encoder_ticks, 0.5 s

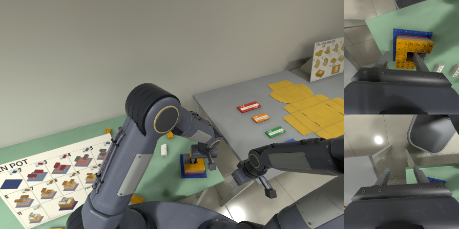R joints 2 18 -11 137 -38 26 -5, 291 -261 95, -1 0 -100, -45 89 1, 66. L joints -46 58 -5 97 -18 39 66, 381 -99 75, 4 0 -100, -14 99 0, 66. Torso joints 506. Base. Camera 51 7 758, 67 7 -74, 10 -99 0
2065,2250,1919,3608,1613,2349,1996,66,1522,2706,1985,3151,1838,2493,2802,66,506,0,0,2048

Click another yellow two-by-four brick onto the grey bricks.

2066,2251,1919,3608,1612,2348,1996,66,1652,2665,1976,3102,1844,2554,2694,66,506,0,0,2048
